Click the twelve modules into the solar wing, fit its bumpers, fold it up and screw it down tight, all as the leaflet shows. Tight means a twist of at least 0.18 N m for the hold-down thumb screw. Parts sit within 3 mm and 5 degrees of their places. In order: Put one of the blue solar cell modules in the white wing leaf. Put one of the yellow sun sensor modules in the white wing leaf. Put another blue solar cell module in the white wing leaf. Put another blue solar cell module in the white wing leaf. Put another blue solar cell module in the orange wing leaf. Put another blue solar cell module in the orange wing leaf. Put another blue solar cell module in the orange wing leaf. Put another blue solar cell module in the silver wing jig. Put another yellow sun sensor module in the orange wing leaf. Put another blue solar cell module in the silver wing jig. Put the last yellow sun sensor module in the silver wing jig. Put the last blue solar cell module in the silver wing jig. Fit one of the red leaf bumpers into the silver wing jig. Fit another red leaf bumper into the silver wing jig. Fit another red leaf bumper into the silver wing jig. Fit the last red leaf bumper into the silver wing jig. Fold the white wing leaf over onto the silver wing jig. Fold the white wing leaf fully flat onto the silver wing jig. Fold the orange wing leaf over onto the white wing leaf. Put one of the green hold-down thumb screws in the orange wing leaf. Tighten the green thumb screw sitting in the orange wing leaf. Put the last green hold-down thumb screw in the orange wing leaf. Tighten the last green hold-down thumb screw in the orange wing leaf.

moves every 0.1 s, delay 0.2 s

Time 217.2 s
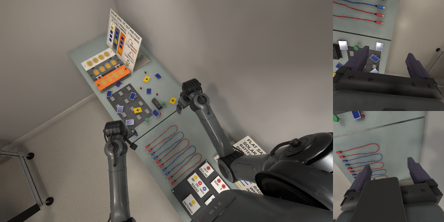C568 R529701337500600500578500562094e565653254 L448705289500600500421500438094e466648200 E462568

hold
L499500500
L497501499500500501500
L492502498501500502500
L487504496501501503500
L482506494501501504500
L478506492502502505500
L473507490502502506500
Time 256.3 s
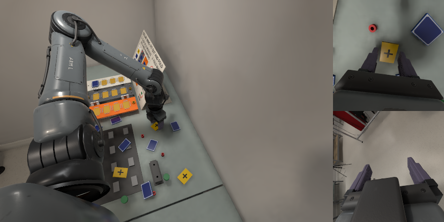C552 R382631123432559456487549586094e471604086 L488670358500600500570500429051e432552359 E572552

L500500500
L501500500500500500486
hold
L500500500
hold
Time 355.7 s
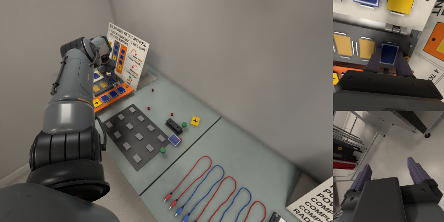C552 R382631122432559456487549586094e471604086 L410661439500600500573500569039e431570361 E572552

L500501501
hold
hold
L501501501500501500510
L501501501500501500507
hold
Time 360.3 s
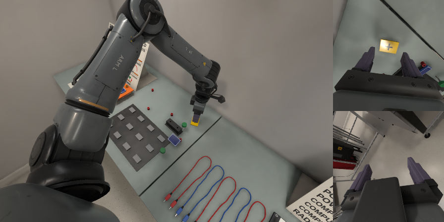C552 R382631123432559456487549586094e471604086 L540660365499600500466500406067e485539350 E572552

L500517501
L500516500
L500513500
L500509500
L500505500
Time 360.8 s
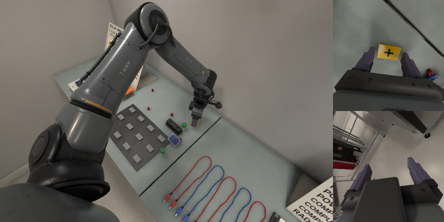C552 R382631123432559456487549586094e471604086 L540669365500600500465500406067e488545351 E572552

hold
hold
L500500500500500500486
hold
hold
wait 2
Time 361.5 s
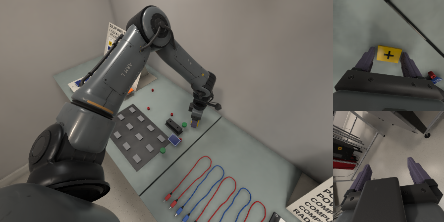C552 R382631123432559456487549586094e471604086 L540671365500600500465500406067e489546352 E572552

hold
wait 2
L500488500
L499477501
L495471503500498500500
L486471505499497500500
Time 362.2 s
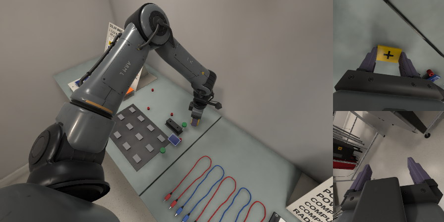C552 R382631122432559456487549586094e471603086 L540668365500600500465500406055e488545352 E572552

L471477511500494500500
L457486516500491501500
L450492518500489501500
L448495519500489500500
L448496519500489500500
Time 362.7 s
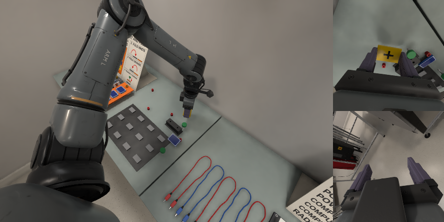C552 R382631122432559456487549586094e471603086 L528656370500600500473500404055e473537354 E571552

L448496519500489500500
L449497519500489500500
L448497519499489501500
L448496519500489501500
L448496519500489501500
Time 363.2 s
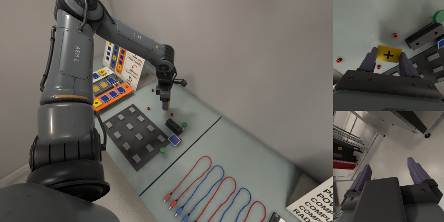C552 R382631122432559456487549586094e471603086 L497654381501600500497500400055e446536356 E571552

L448496519500489500500
L448496519500489500500
L448496519500489501500
L448496519500488501500
L448497520500488500500
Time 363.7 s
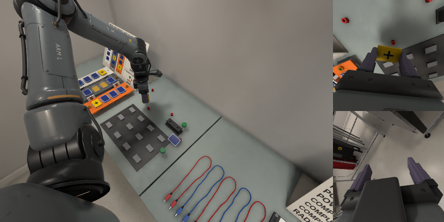C552 R382631122432559456487549586094e471603086 L469652392501600500517499402055e431531350 E572552

L448498520500488500500
L448499519501489501500
L448499519501489500500
L449500519500490500500
L448501519500490500500
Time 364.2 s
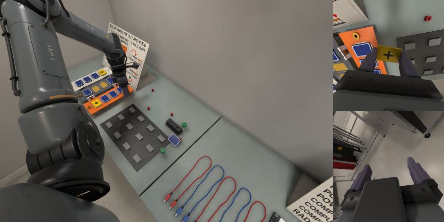C552 R382631123432559456487549586094e471603086 L443650401500600500537500407055e424529346 E572552

L448501519500490500500
L448501520500490501500
L449502520500490501500
L450502519501489500500
L453504517501489500500
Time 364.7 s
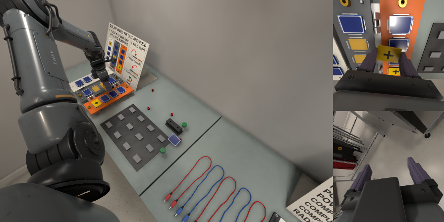C552 R382631122432559456487549586094e471603086 L411651413500600499556499417055e419535348 E572552

L458507515500491500490
L473512510500495500490
L487516505501498501490
L496512501501499501500
hold
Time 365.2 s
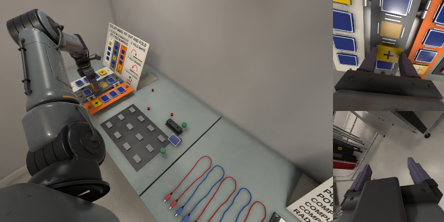C552 R382631123432559456487549586094e471603086 L391655421501600499568499427055e415548351 E572552

hold
L500499501
hold
hold
hold
L500503500
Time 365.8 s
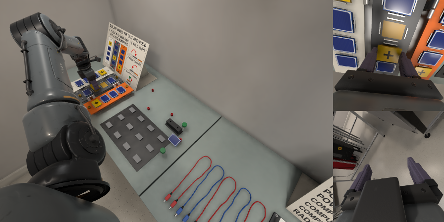C552 R382631123432559456487549586094e471604086 L390657421500600500568500427055e415550352 E572552

L500507499
L500509499
L500508499
L500507500
L500507500
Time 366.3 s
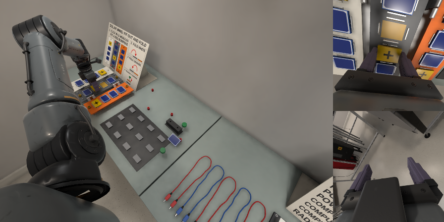C552 R382631123432559456487549586094e471603086 L390660421500600500568500427055e415552352 E572552

L500508500
L500510500
L500511500
L500512500
hold
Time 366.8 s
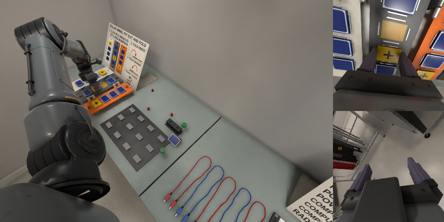C552 R382631123432559456487549586094e471604086 L390661421500600500568500427055e415553353 E572552

L500511499
L500508499
L500505500
L500503500
L500501500
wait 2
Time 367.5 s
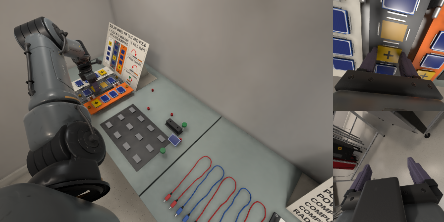C552 R382631123432559456487549586094e471603086 L390661421500600500568500427055e415553353 E572552

L500497500
L500492500
L500490500
L500490500
hold
L500498500
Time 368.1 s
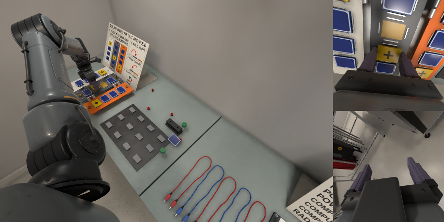C552 R382631123432559456487549586094e471603086 L390658421500600500568500427055e415551352 E572552

hold
hold
L500504500
L500508500
L500509500500501501500
L500508500
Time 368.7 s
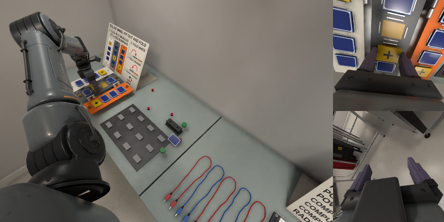C552 R382631123432559456487549586094e471603086 L390657421500600500568500427055e415550352 E571552

L500507500
L500507500
L500508500
L500511500
L500512500501500500500
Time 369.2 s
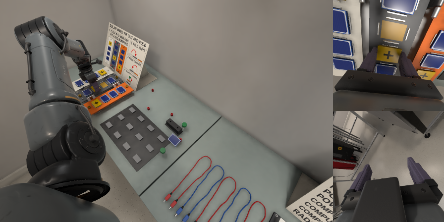C552 R382631123432559456487549586094e471603086 L390661421499600500568501426055e415552353 E572552

hold
hold
hold
L500509500
L501505500
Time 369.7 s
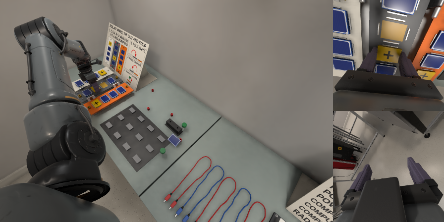C552 R382632123432559456487549586094e471604086 L390661421500600500568500427055e415553353 E572552

L500503500
L500501500
hold
hold
L500500500
L500499500
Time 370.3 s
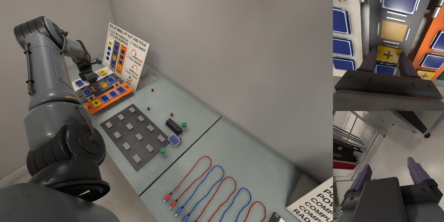C552 R382631123432559456487549586094e471603086 L390661421500600501568501427055e415552353 E572552

hold
hold
L500500500500500500510
L500500500500500500507
hold
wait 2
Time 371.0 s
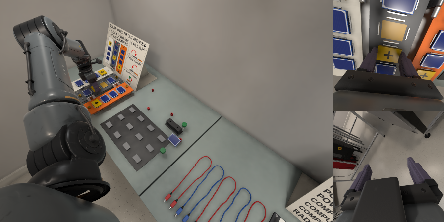C552 R382631122432559456487549586094e471603086 L390661421499600501568501426055e415552353 E572552

hold
hold
hold
L500499501500499499500
hold
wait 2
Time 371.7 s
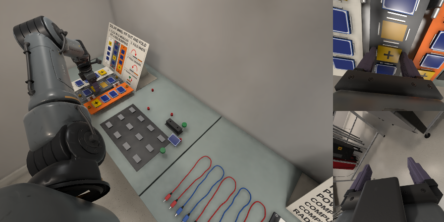C552 R382631123432559456487549586094e471603086 L390660421500600501568500427062e415552353 E571552

L500500500500500500482
hold
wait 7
L500500500
L500500500501501501500
L500502500
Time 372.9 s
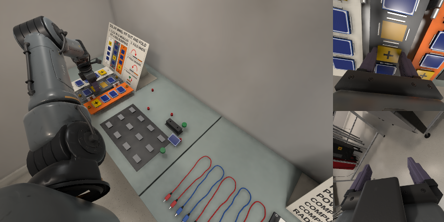C552 R382631122432559456487549586094e471604086 L390660421500600501568500427055e415552353 E572552

L500505500
L500508500
L500510500
L500511500
L500512501
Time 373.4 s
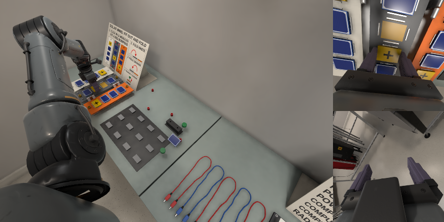C552 R382631123432559456487549586094e471604086 L390661421500600501568501426055e415552352 E572552

hold
L500511500
L500508500
L500505501
L500503501
L500501501
hold
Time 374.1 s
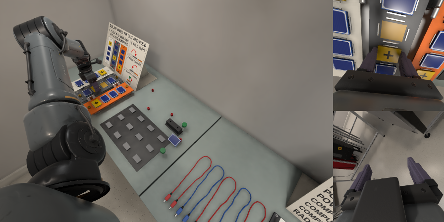C552 R382631123432559456487549586094e471604086 L390661421500600501568500426055e415552353 E572552

hold
L500500500500500500500
hold
hold
hold
L500500500500500500510
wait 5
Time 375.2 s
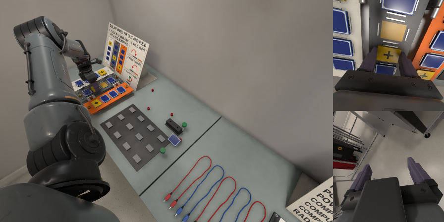C552 R382631122432559456487549586094e471603086 L390661421500600501568500426060e415552353 E572552

L500496500
L500488500501500501500
L500481500
L500478500
L500482500
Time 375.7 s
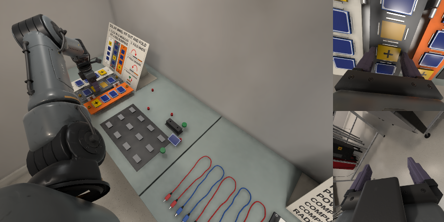C552 R382631122432559456487549586094e471603086 L390659421500600501568500426065e415550352 E572552

L500490500
hold
hold
hold
hold
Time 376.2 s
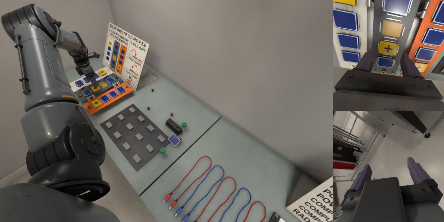C552 R382631123432559456487549586094e471603086 L390651421500600501568501426065e415545350 E572552

hold
hold
Le506498502
Le510497504
Le510498505
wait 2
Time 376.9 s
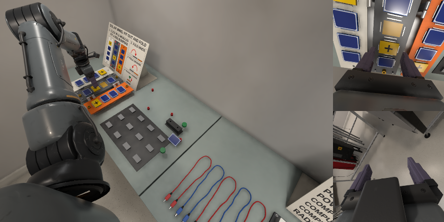C552 R382631123432559456487549586094e471603086 L390651421499600501568501426065e418544351 E572552

hold
L510500495500500499503
L521499488501500499500
L531499482502500499500
L540499477502500498500
